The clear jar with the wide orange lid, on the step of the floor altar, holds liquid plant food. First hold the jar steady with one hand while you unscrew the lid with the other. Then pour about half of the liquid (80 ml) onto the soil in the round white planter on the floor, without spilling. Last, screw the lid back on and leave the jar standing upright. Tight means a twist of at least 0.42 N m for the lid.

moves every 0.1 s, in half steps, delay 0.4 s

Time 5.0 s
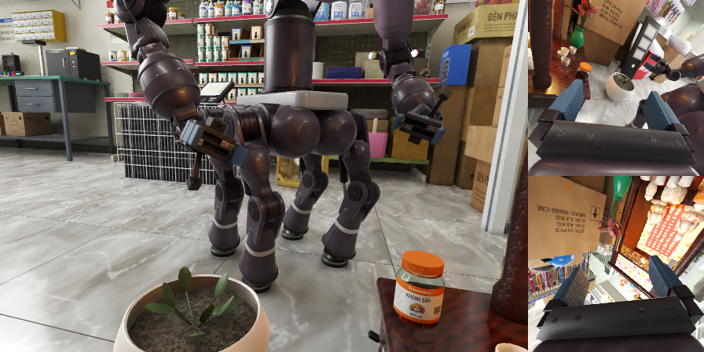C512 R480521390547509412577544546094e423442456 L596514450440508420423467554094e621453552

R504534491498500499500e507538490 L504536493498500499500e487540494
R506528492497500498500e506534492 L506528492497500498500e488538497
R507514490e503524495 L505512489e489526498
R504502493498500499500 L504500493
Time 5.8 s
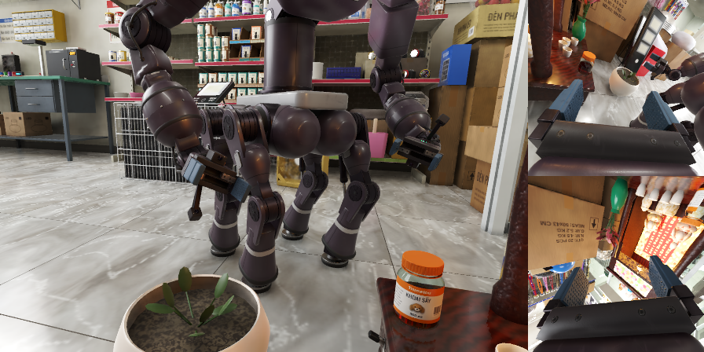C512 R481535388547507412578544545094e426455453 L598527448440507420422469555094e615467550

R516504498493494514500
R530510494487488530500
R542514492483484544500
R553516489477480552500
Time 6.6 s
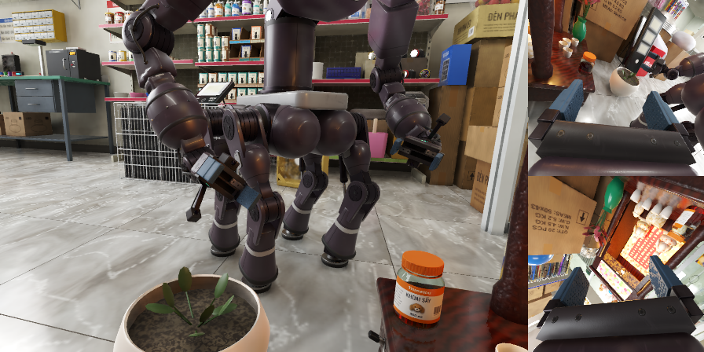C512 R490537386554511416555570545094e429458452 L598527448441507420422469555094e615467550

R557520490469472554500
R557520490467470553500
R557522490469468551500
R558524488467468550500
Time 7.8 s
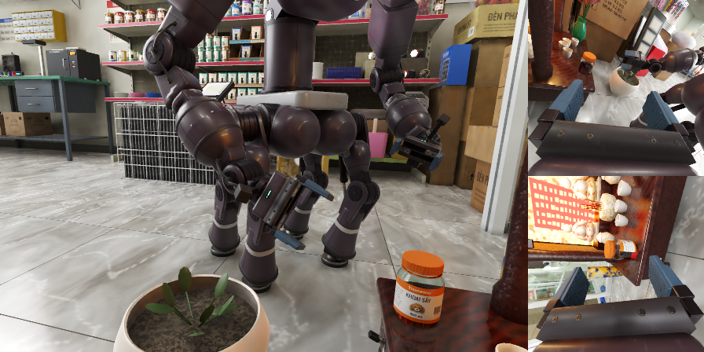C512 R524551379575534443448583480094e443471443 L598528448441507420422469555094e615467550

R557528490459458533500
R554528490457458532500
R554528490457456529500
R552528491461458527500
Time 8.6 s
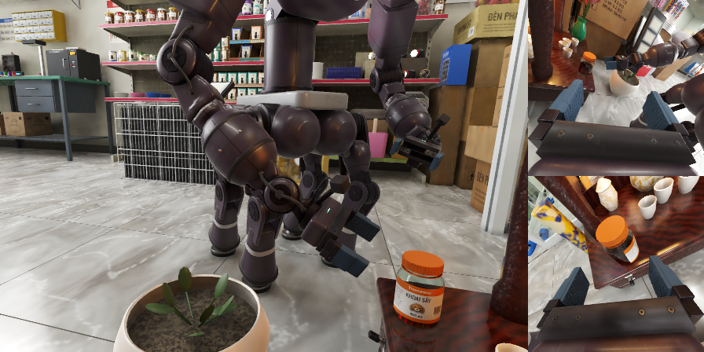C512 R548562374583546467455520413094e457479423 L597528448441507420422469555094e615467550

hold
hold
R503504492
R508510484
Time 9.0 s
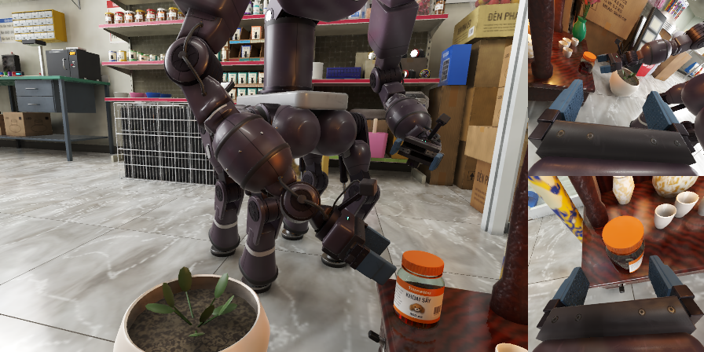C512 R554565373583550474470500405094e463480415 L597528448441507420422469555094e615467550

R518518473
R526524467
R533526469
R533524479
R532520488
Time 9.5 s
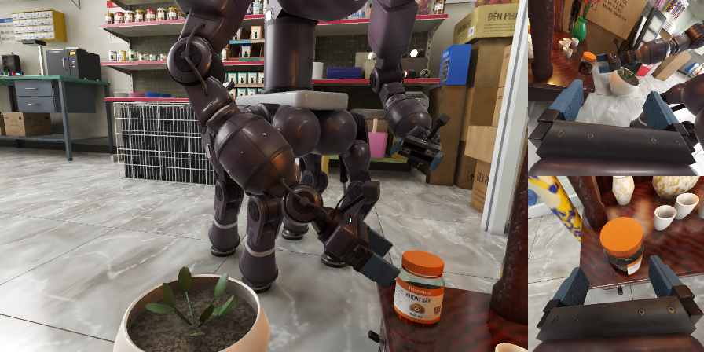C512 R556567371583550474470500404094e468481412 L598528448441507420422469555094e615467550

R531516489
R523512494
R512508496
R504504498
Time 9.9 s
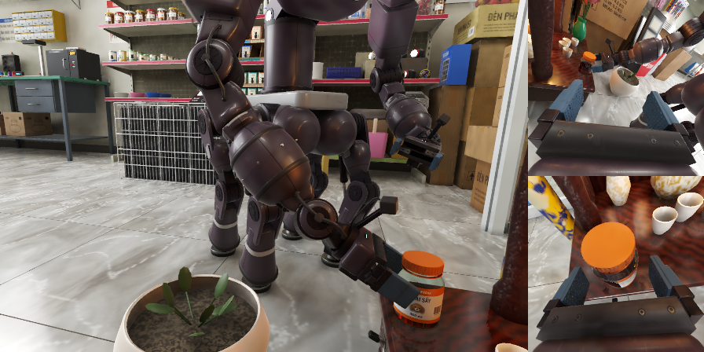C512 R562572366583549474470500405094e479483408 L597528448441507420422469555094e615467550

R501502498
hold
hold
R500500500500498500460
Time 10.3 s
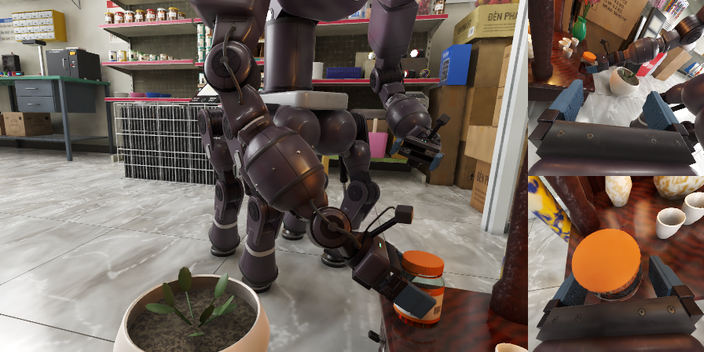C512 R566574364583550474470500405094e485483408 L597528448441507420422469555094e615467550

hold
R500500500500500500500
hold
hold
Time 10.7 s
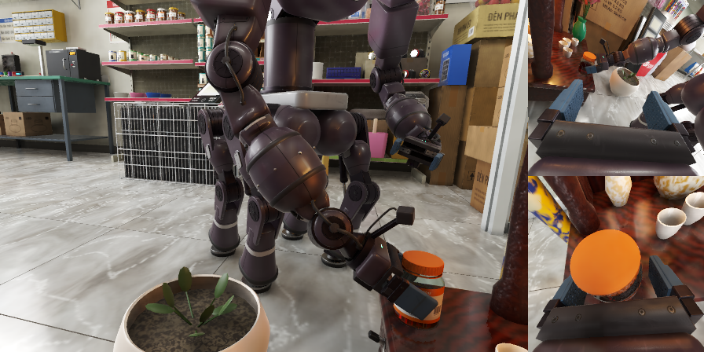C512 R567574364583550475471500404094e485483407 L598528448441507420422469555094e615467550

hold
hold
hold
hold
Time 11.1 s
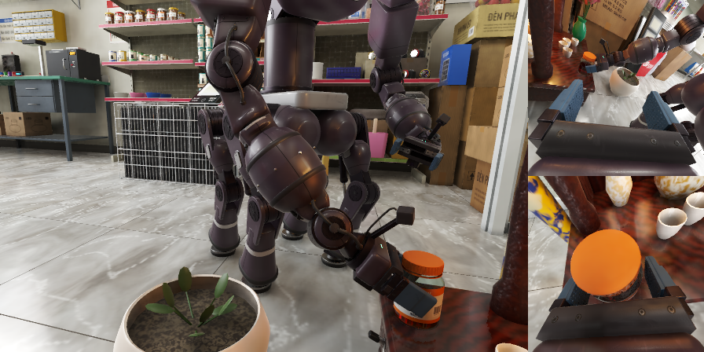C512 R567574364583550475471500404075e485483407 L597528448441507420422469555094e615467550

hold
R500494500 L501498496504500505485
R500486500 L499496490512498510500
R500472500 L499494483526496522500
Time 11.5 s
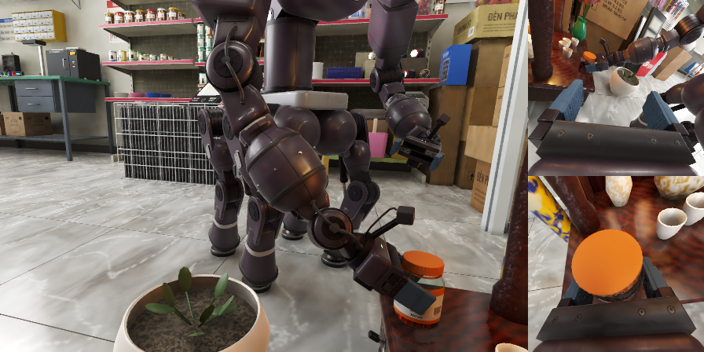C512 R567574364583550474471500404070e485483407 L597528448441507420422469555094e615467550

R499460502 L498492477537496531500
R498446506501496503500 L497490472545496537500
R501438517501492506500 L495490468550494540500
R499442538502484511500 L495490468552492541500
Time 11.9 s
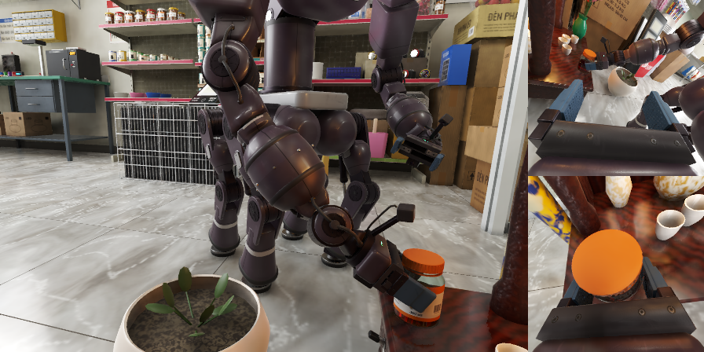C512 R566572364583550474471500404070e481483407 L597527446441510420425457550094e618467550

R498456561503476517500 L494490470553490542500
R496468572505470522500 L495490471552490541500
R495474576502468526500 L493490471552488541500
R493478577501466527500 L491492470553488540500
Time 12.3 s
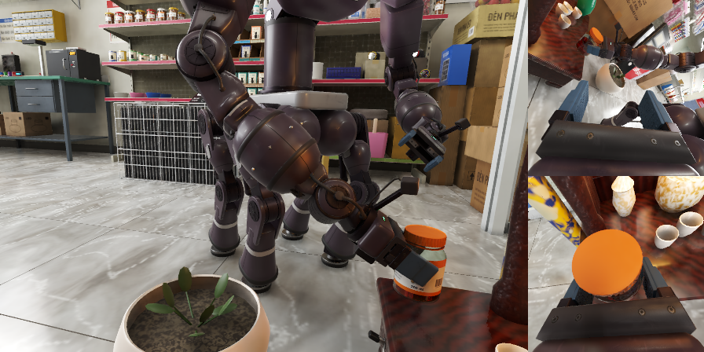C512 R567560368582554480476499403070e468478401 L596525440440520423441424526079e632465546

R493480577501466527500 L489492473554486538500
R492480574500466526500 L490492475555484536500
R492478574497466527500 L487494477556482535500
R492478574494466527500e573458429 L485494476556480532500
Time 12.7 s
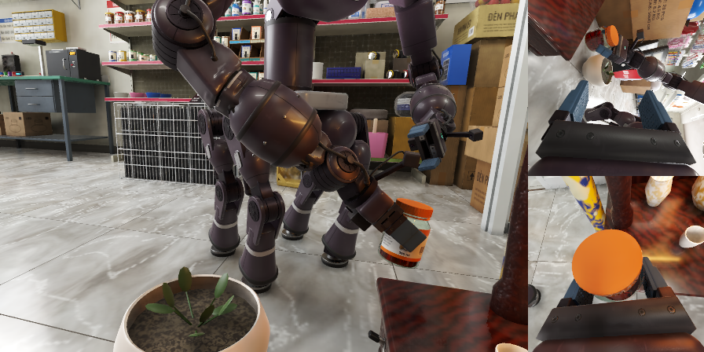C512 R566554384573568498498499400070e466467383 L595523434438531428466407489079e650461535

R495478573494466527500 L483496479557478530500
R496478572492468526500 L481498482558476529500
R495478569492468523500 L479500484557476526500
R496480560491472521500 L476500486557474523500
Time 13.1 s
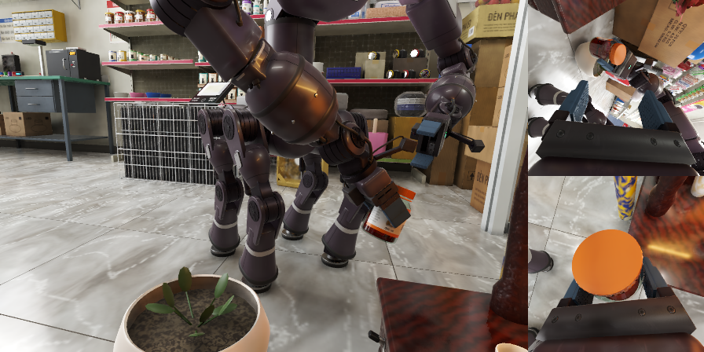C512 R564550400558581511521499402070e476458367 L592522429438543434493414450079e667455517

R498484547493476517500 L471502490559474520500
R501490532495484511500 L464506496559472515500
R501492520497490508500 L461508498559472513500
L455510504557472509500
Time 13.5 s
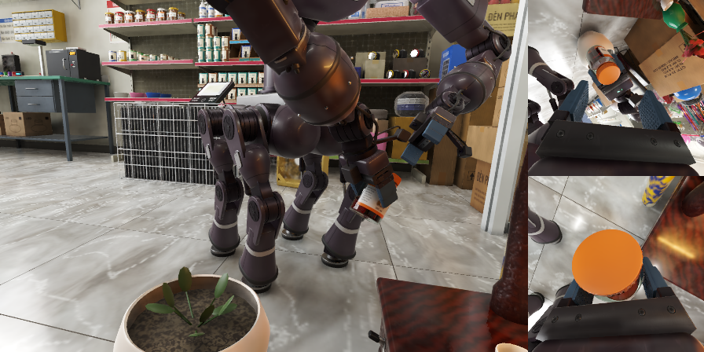C512 R562546414540590517542499409070e491454360 L588522425440557444519443421079e675450496

R503498502500498500500 L456510505550476504500
L464508507537484503500
L478504505523490501500
L491502503
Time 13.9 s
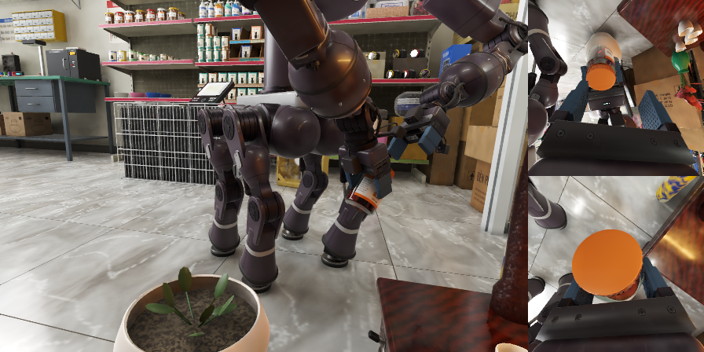C512 R562544419533593518549500413070e497453359 L580523425444572460541482411079e675450480

L496502502503498499500
R500498500
hold
hold
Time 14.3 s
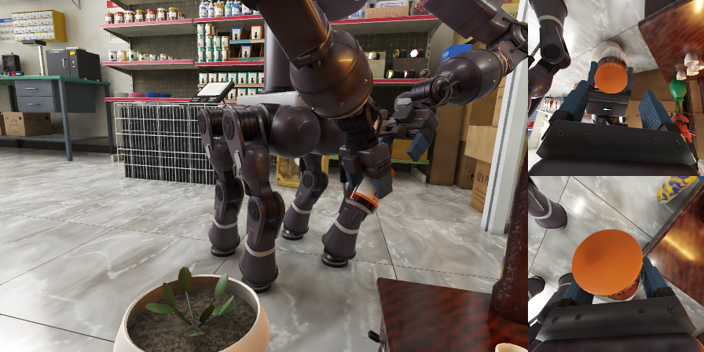C512 R562544419533593518549500413070e497453359 L575525426446579469549500413079e672453474

L494506498
L487514498
L476528496
L470538495
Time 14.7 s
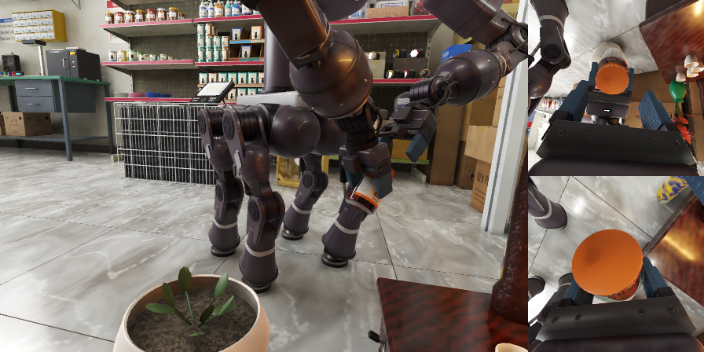C512 R562544419533593518549500413070e497453359 L574525426446579469549500413079e671453474

L469538492
L475532491
L482524491
L489516495
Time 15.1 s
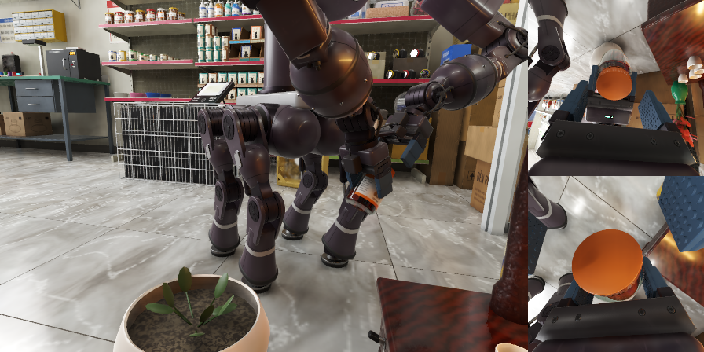C512 R562544419533593518549500413070e497453359 L570530425446579469549500413079e667458473

hold
L498500499
hold
hold
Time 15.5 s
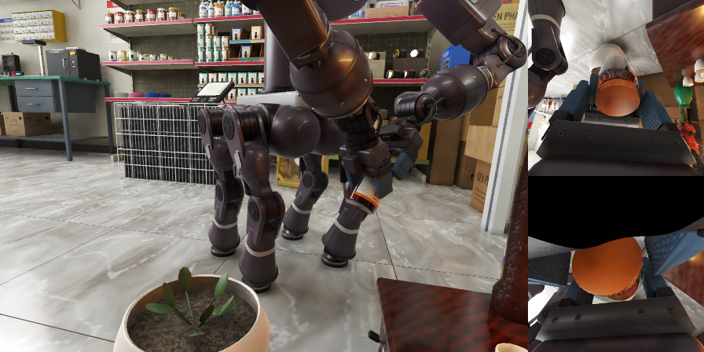C512 R562544419533593518549500413070e497453359 L566535424446579469549499413079e662462472

L501500498500500500466
L503498495
hold
hold
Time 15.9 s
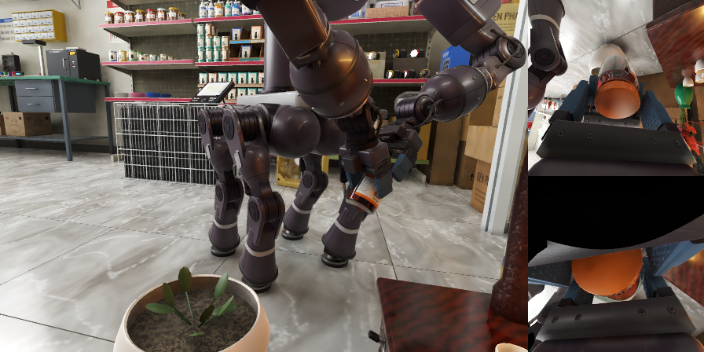C512 R562544419533593518549500413070e497453359 L566536424446579469549499413079e662462472

hold
hold
R499500502500498500513
hold
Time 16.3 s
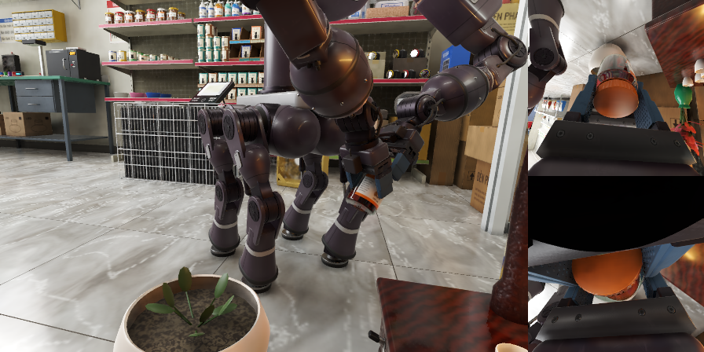C512 R563544419533593518549500413070e497453359 L566535423446579469549500413060e662462471

hold
hold
R499502497502500497500
R499506497504502491500
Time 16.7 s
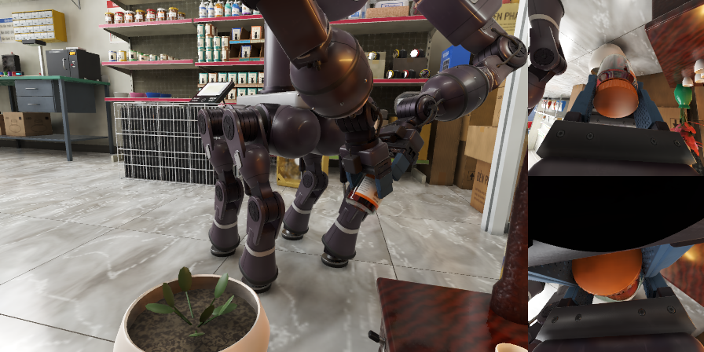C512 R562544419533593519549500413080e497453359 L566536423447579469549499413060e662462472

R498512499509502482500
R497516501516500472500
R495518497519500467500
R495518497520500466500
